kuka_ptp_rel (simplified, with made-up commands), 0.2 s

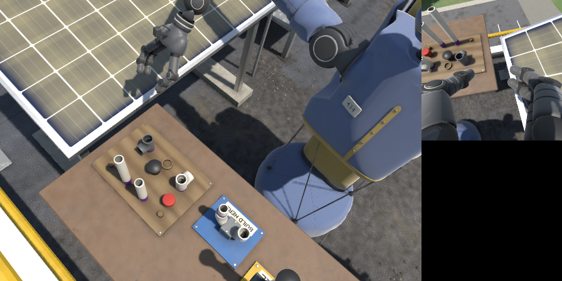R joints 16 99 12 133 -73 -1 -127, 625 -509 150, 66 4 -75, -8 -99 -13, 72, tips 0 -48 176, 15 47 178, -15 47 178. Torso joints 462. Base. Camera 946 71 939, -36 -33 -87, -77 63 8

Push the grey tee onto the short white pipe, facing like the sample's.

PTP_REL {A1 3.21, A2 -0.77, A3 -3.56, A4 -0.06, A5 0.19, A6 -0.34, A7 -0.20}
GRIP(72.7)
